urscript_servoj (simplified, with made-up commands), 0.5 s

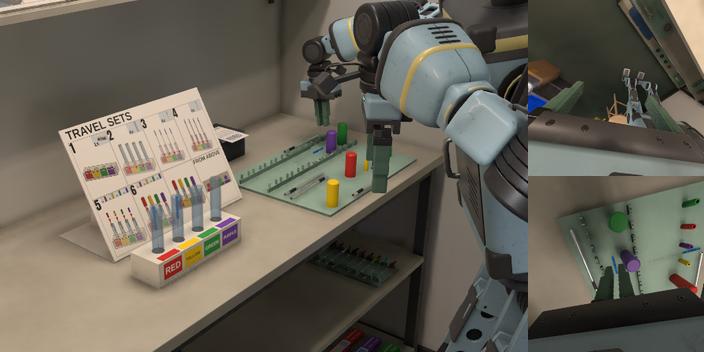R joints 94 77 -113 54 108 -73 97, 336 -705 93, -11 7 -99, -83 55 13, 10. L joints 117 76 -76 134 -66 108 -117, 280 324 381, 0 0 -100, 0 -100 0, 110. Torso joints 503. Base. Camera 385 1348 807, 5 -92 -40, -100 -6 1
right: servoj([1.6358, 1.3383, -1.9656, 0.9391, 1.8913, -1.2694, 1.6912])
right: rq_move(232)
left: servoj([2.0435, 1.3180, -1.3241, 2.3330, -1.1502, 1.8858, -2.0502])
left: rq_move(0)
set_torso([0.503])
set_base([0.000, 0.000, 0.0000])

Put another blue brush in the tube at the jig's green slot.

right: servoj([1.4681, 1.2426, -1.9500, 0.7825, 2.0137, -1.1940, 1.5924])
set_base([0.000, 0.000, 0.0001])
